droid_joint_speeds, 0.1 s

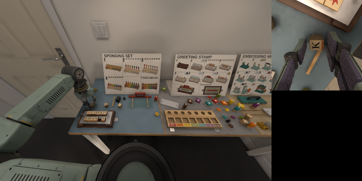R joints -93 94 84 108 84 94 141, 598 297 41, 0 0 -100, -39 92 0, 35. Torso joints 609. Base. Head 0 46. Camera 237 0 540, 70 0 -72, 0 -100 0

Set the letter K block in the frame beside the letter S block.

[0.00, 0.00, 0.00, 0.00, 0.00, 0.00, 0.00, 0.85, 0.000, 0.000, 0.000, 0.00, 0.00, 0.00]
